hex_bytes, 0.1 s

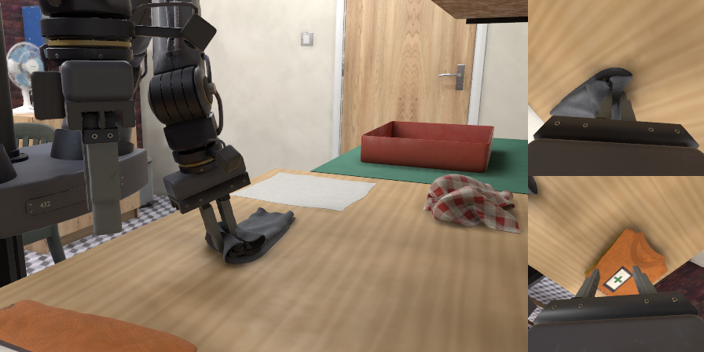R -137 119 399, 0 100 0, 40 0 -92, 60. L -58 257 695, 24 96 13, -84 28 -47, 13. Base. Camera 281, 0 22 97, 100 0 0

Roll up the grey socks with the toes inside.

800800800800800800748800800800800800800F08800800800
